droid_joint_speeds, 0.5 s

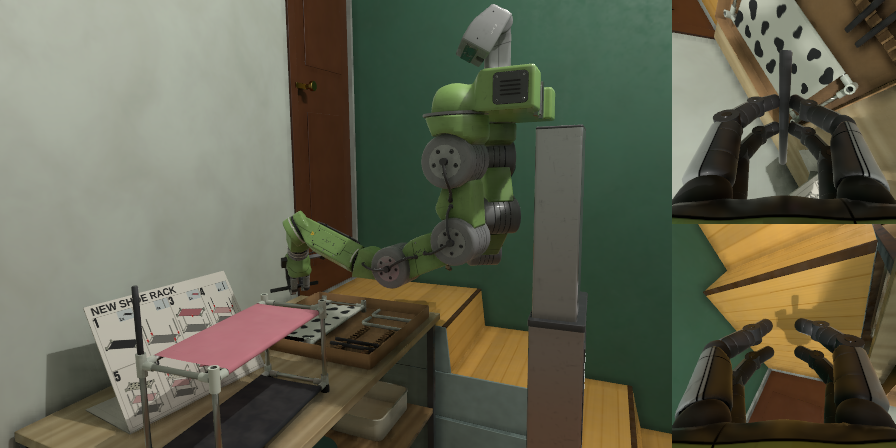R joints 62 -21 55 78 150 99 15, 313 -628 944, 24 -44 -86, 33 87 -36, 24, tips 18 -20 146, 18 20 146, -18 20 146, -18 -21 147. L joints -8 -4 57 57 55 -97 -4, 615 9 985, 38 -49 -79, -58 54 -61, 7, tips 19 12 146, 18 -11 146, -18 -11 147, -18 11 147. Torso joints 769. Base. Camera -182 1253 1373, 46 -88 -14, -89 -46 -3

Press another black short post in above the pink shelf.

[0.00, 0.00, 0.00, 0.00, 0.00, 0.00, 0.00, 0.81, 0.000, 0.000, 0.000, 0.000, 0.000, 0.000, 0.000, 0.000, 0.000, 0.000, 0.000, 0.000, 0.45, -0.10, 0.11, 0.10, 0.23, 0.16, 0.20, 1.00, 0.000, 0.000, 0.000, 0.000, 0.000, 0.000, 0.000, 0.000, 0.000, 0.000, 0.000, 0.000, 0.000, 0.000, 0.000, 0.000]
